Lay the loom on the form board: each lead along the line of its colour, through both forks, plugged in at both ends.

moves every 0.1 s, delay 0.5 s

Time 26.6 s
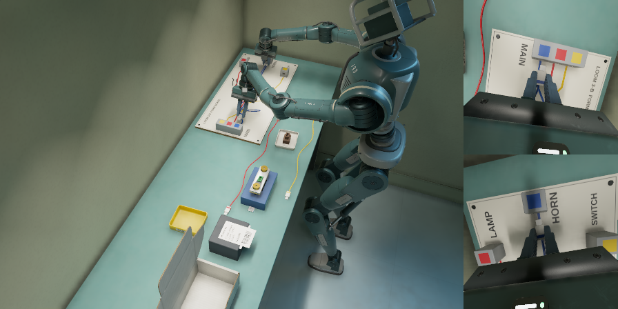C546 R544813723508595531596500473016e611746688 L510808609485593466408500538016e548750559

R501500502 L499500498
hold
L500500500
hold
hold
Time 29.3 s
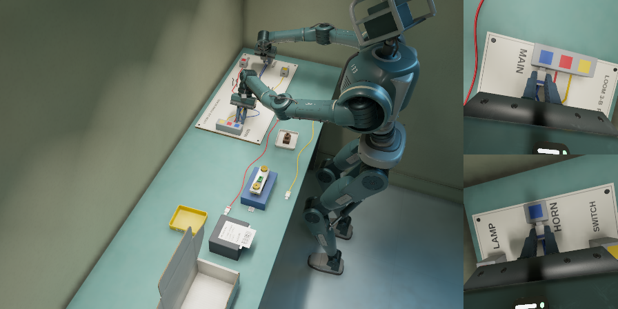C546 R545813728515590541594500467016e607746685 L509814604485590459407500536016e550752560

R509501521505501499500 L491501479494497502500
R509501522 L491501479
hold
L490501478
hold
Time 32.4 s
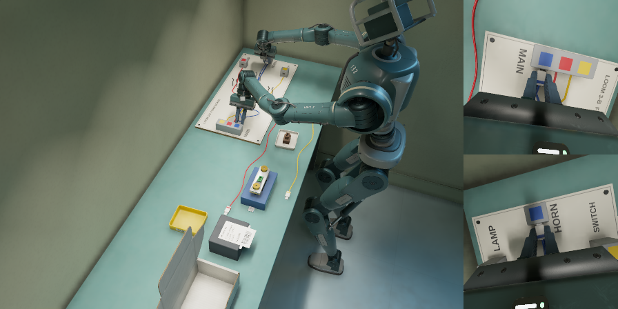C546 R545813729516590540594499465016e606746684 L508814604487594467407500536016e547753555

L493500484496497501500
L492500481494496501500
L491500480
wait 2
R509501523506501499500 L490500477493496502500
R510501525507501499500 L489500475
R511501526 L489500474492496502500
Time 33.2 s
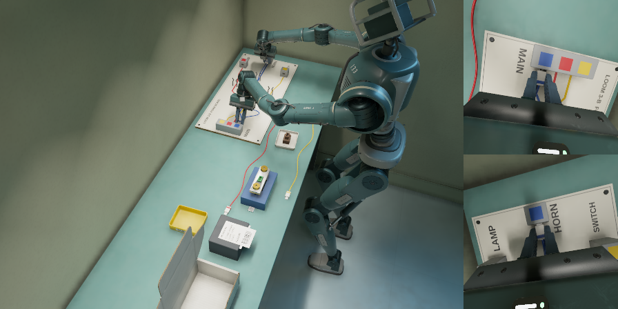C546 R545813729516590540594499465016e606746684 L508814604488594469407500536016e546754554

L488500473
R510501525
hold
R510501524
hold
hold
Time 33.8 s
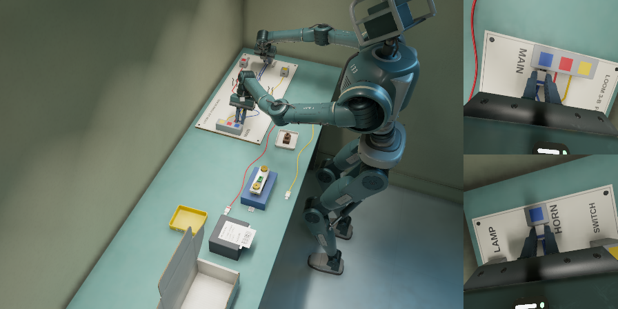C546 R545813729517590540594499465016e605746683 L508814604488594469407500536016e546754553

R506500515504499500500 L492500482494497501500
R503500506503499501500 L496499490496498501500
R501500501502499501500 L498499497497498500500
R499500497 L500499502
R498499496500499500500 L501499503
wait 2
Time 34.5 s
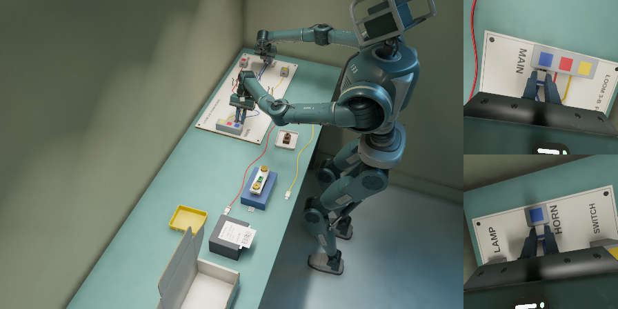C546 R545813730516590541594499465016e606746684 L508814604488594469407500536016e546754553

L498499494500500500500
L494499486499500501500
R498499496 L492500481496499502500
L490500477493498502500
L489501476491497503500
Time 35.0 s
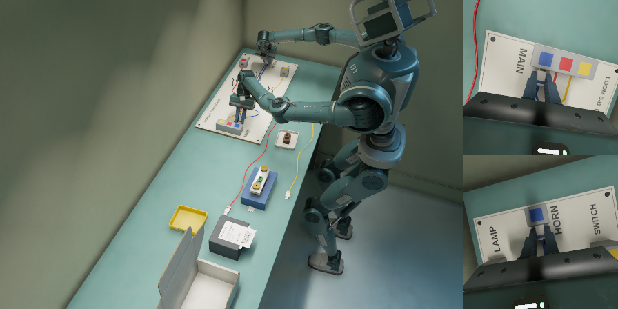C546 R545814730515589542594500466016e607746685 L508814604488593465406501534016e547753556

L489501475489497504500
L489501474487497505500
L489501476487497504500
L490501477489497504500
hold
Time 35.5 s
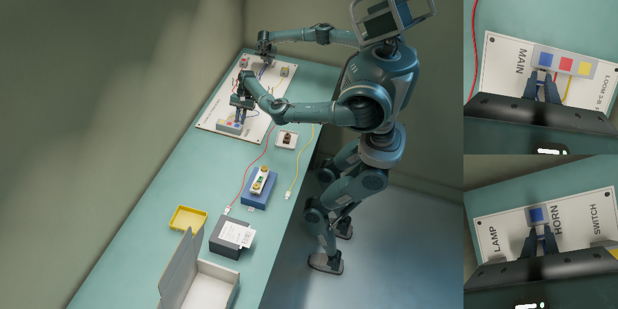C546 R545813730515589542594500466016e607746685 L508814604487594467407500536016e546753554

hold
L494501486494498502500
L497500494495499501500
L499500499497499501500
L501500502499499500500
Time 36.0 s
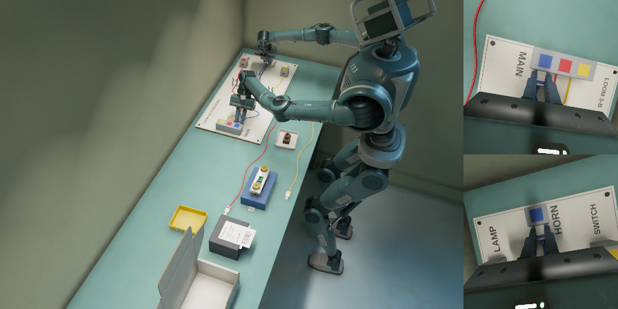C546 R545813730515590542594500466016e607746685 L508815603485590460407500536016e548753557

L501500502
hold
hold
R498499497 L500500500
R499499499500500500512 L500500499500499501512
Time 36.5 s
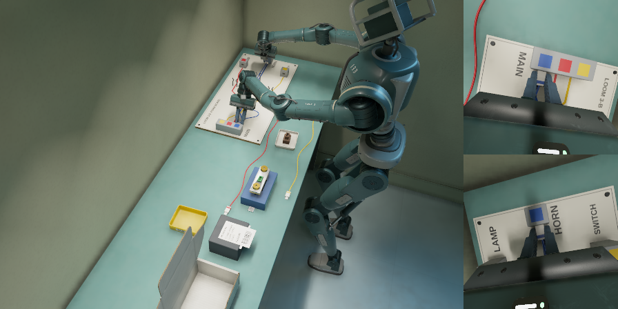C546 R545813729515589542594500466016e607746685 L508815603485590459407501536016e549752559

L499500499
hold
R500500501
R501499501 L501499500
R500495500 L500494500
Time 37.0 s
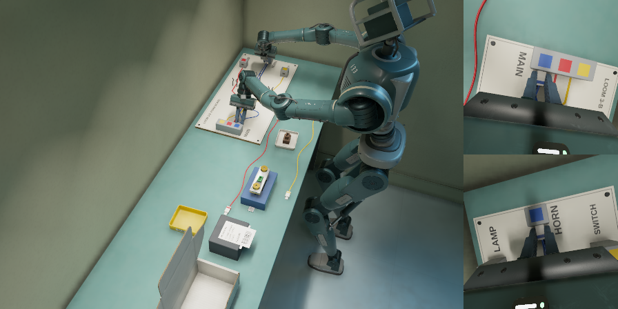C546 R545814729515589542594500466016e607746685 L508815603485590458406501535016e549752560

R500488500 L500488499
R501479498 L501479498
R503472495 L502472494
R506470487499500501500 L503469485
R511470478499500501505 L506470474501500501505e478489462
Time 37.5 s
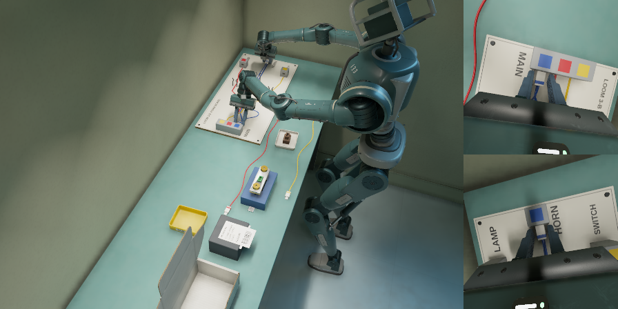C546 R545813730515589542594500466028e607746685 L508814603485589458406500535028e549752560

R515476470500500501500 L509476465e477484452
R518480464500501502507 L511481458501500501506e478477449
R520488461 L512487454e482473448
R521493460500501501505 L512492453501500501505e487471450
R521497459500500501500 L512495453e493474449
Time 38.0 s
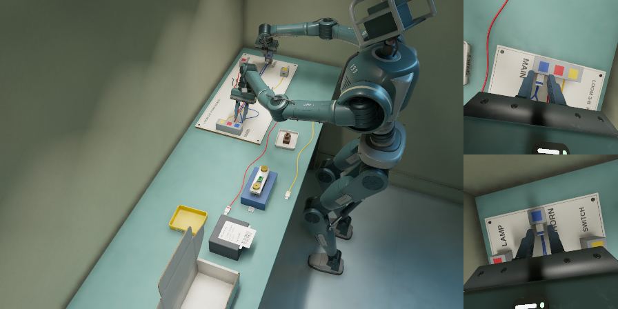C546 R547802727515589542594500466028e612741690 L509803600484589458406500535028e544749553

R521497458499500502505 L513496451501499500505e498482449
R521498458 L513497451501499500500e503491449
R521498458500501501505 L512497451501500501505e507495448
R521498458500501501500 L512497452501500501500e510494451
R521498459499501501503e503502501 L512497452501499501500
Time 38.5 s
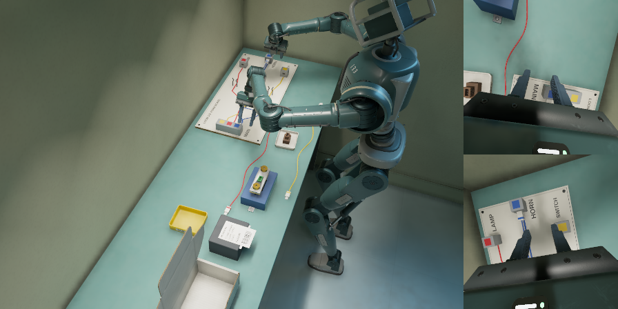C546 R557793709512590543594503466042e625739697 L515794578481590460407497535043e534737526

R520498460499500501500e499498500 L512496454
R518498463500500501500e494493499 L511496458501500501500
R514499471e494496499 L508498468
R509499482499501500500e496499499 L505499479500500500503
R505501491 L502499490
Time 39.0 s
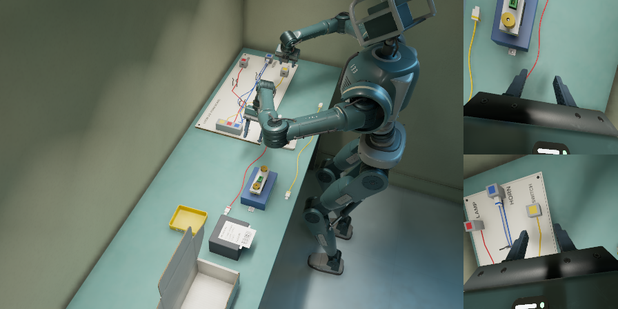C546 R569791687509590543594507466052e631740699 L522792552480590462407494535053e537731499

hold
R499500500500500500500
R499500500 L500500500
hold
hold
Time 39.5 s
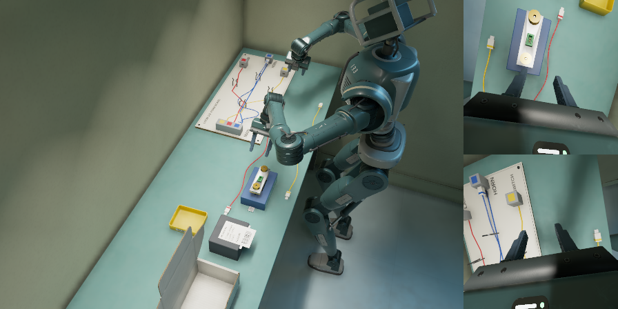C546 R578790671508590543593508465055e629739699 L527790533479591464407492535056e545729479

B496501500
B486504500
B472509500
B458514501
B449517501
B445518501
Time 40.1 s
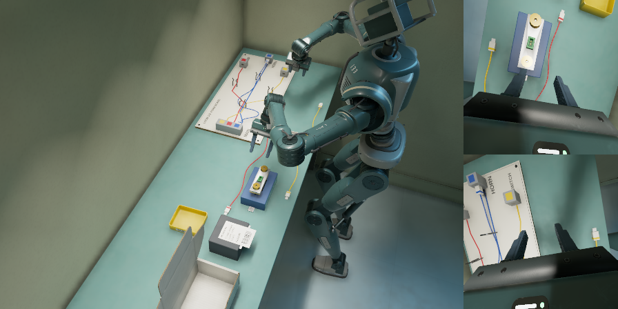C546 R578790670508590542593508465055e629739699 L527790532479591463406492535056e546729479

B446518500
B452516500
B463512500
B477507500
B491503500
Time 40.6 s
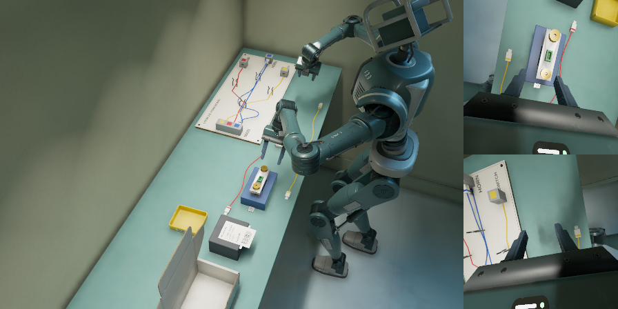C546 R591790659508590542594508465055e641739688 L540790521479591463406492534056e559729467

hold
hold
hold
hold
hold
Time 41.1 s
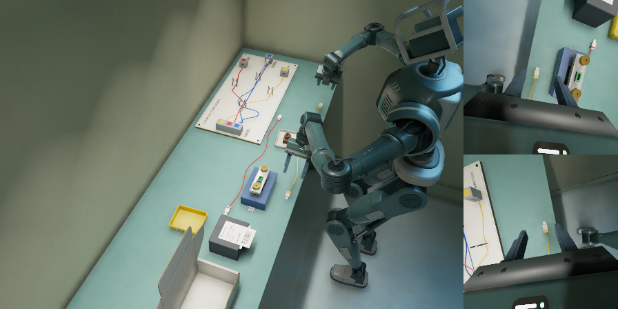C546 R609789643508590543594508466055e660739672 L559790505479591463406492534056e577729452

hold
R500506500500500499489 L499507500499500499488
R499514501500500498481 L499515501499500499481
R498526501500499497500 L498526502498501498500
R498534502500499497490 L497535502497501497491
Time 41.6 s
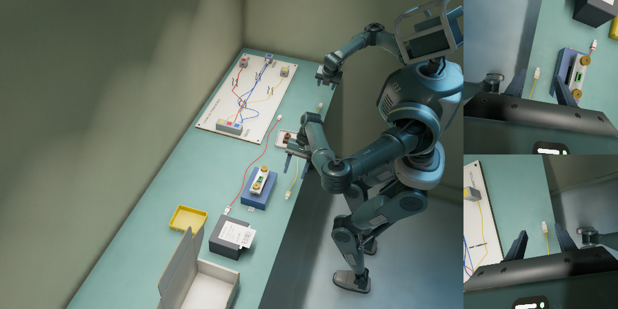C546 R609790643508590542594508465055e660739672 L559790505479591463406492534056e577729452

R499539502500499496500 L497540502497501497500
R499538501500499496500 L498539501497500498500
R499529500500499497500 L499530500498500498500
R500518500 L500519500
R500509500 L500509500
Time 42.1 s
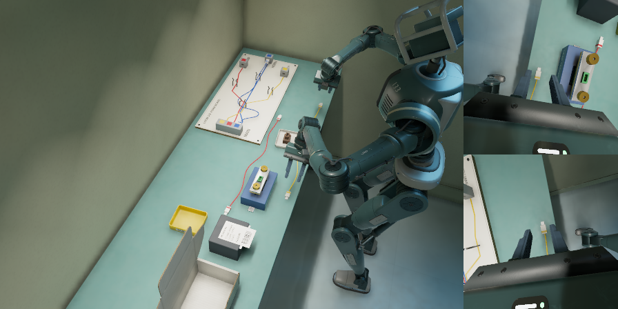C546 R609798643511590543594505466034e659741671 L558798506481590461407495535033e576731454

L500504500
hold
L500500500
hold
hold
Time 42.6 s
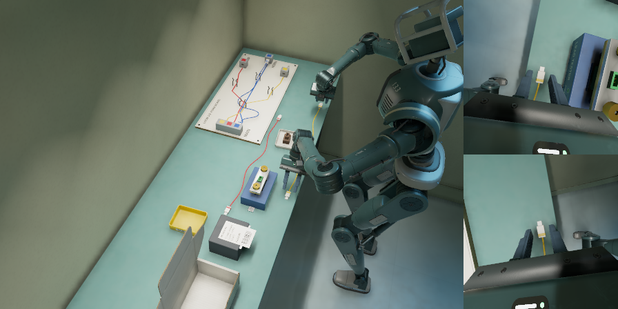C546 R608813644515589543594500467034e657748668 L557813506484589458406500535033e574739459

hold
R500504501 L500503501499500500500
R499508501501501499500 L499507501
R499511500 L499511501e498502505
R499512500 L499512500
R500511500 L499511500
R500509500 L500510501
R499507500 L500507501500501500500
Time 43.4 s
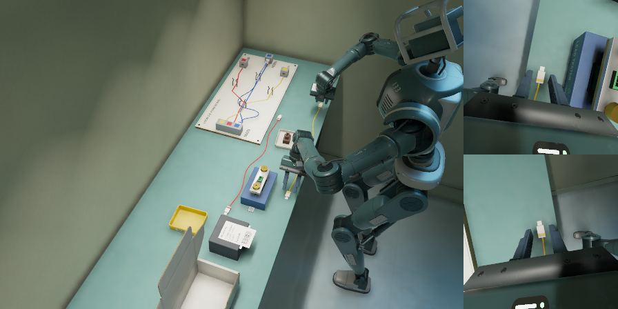C546 R608813644515589543594500467034e657749668 L557814506484589458406500535033e574739460

R500506500 L500505500
hold
L500501500
R500500500500500500467 L500500500500500500467
hold
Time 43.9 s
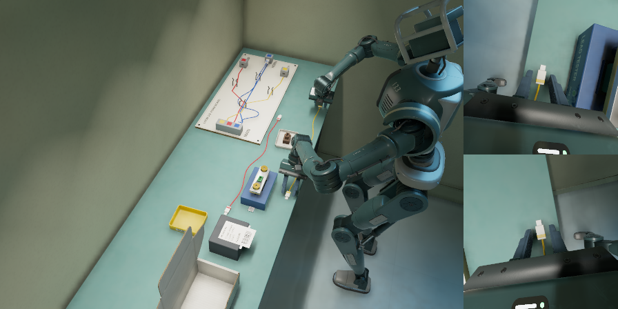C546 R607819644516589543594500466034e656751667 L557820506484589457406500535033e574741462

hold
hold
hold
hold
hold
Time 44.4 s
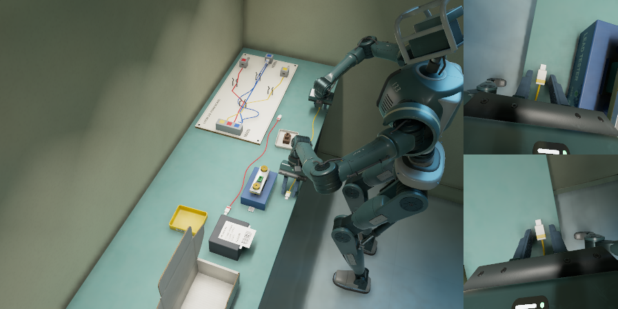C546 R607821644516589543594500466032e655752667 L557821506484589457407500536030e574742462

hold
R500495500 L500495500
R499489500 L499489500
R498478500499500501500 L497478501
R498469501e501484506 L494468502501501501500
R497460502499501502500 L490460504502502501500
R495457502499501502500 L485455505503502502500
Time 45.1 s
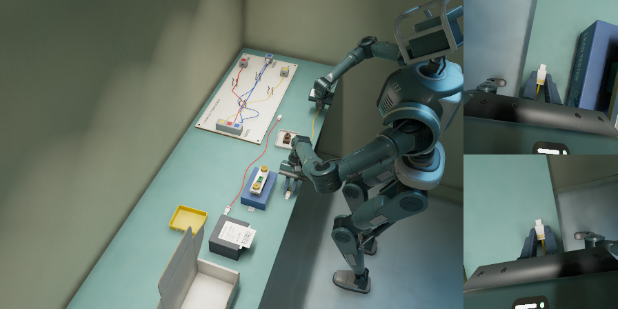C546 R607821644516589543594500466016e655752667 L557821506484589457407500536016e574742462

R494458502498501503500 L480456507503502502500
R492462503497500503500 L476460509504503503500e499482498
R490470504497500505500 L468469512506505504500e499485499
R488479505496500506500 L460478516508507505500e498488502
R485486505496501507500 L453485518509508506500
